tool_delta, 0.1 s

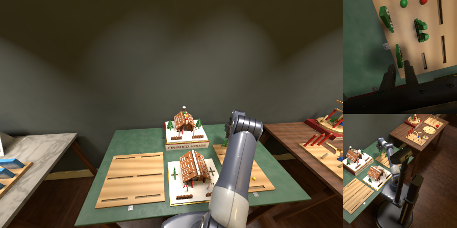R 437 671 603, 0 100 0, 8 0 -100, 20. Base. Camera 782, 0 59 81, 100 0 0

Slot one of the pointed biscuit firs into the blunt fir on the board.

R500500511 B500500500
